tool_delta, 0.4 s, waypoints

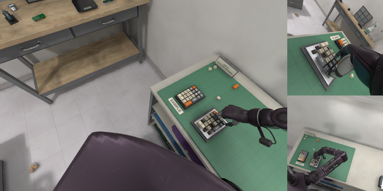R 345 525 147, 1 100 0, -79 1 61, 27, tips 13 12 105, 13 66 105, 5 36 62, -8 33 56, -18 32 50. Base. Camera 586, 0 89 46, 100 0 0

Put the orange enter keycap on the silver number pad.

R450499499499500572500t499500500i500500500m500500500r500500500l501500499 B500500500
